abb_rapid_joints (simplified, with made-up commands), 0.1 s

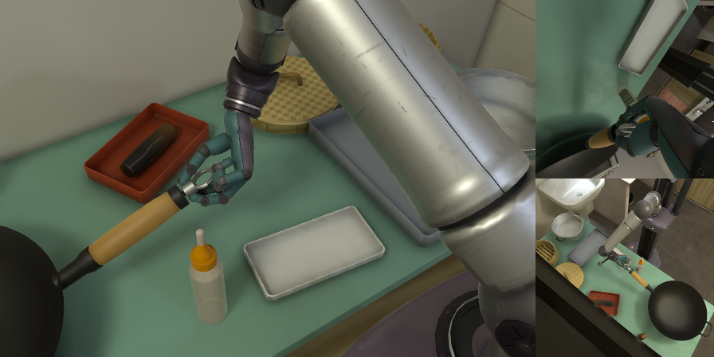R joints -15 57 -27 86 55 85 81, 512 135 1035, 1 94 -34, -65 -25 -72, 12, tips 14 31 124, 25 56 126, 6 60 125, -10 43 56, -22 42 51. Torso joints 840. Base. Camera 13 307 1620, 57 -36 -74, -52 -85 1
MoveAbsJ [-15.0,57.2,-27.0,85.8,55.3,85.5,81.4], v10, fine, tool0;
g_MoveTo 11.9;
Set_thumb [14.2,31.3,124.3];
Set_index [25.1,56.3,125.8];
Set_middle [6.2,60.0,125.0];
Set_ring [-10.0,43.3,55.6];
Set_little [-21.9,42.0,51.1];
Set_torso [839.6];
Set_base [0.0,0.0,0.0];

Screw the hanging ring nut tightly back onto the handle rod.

MoveAbsJ [-11.8,64.2,-26.0,76.6,56.2,100.6,100.2], v400, fine, tool0;
g_MoveTo 0.0;
Set_thumb [18.2,47.8,119.3];
Set_index [22.3,48.3,122.8];
Set_middle [5.4,51.6,121.0];
Set_ring [-10.1,43.6,55.3];
Set_little [-21.1,41.2,50.8];
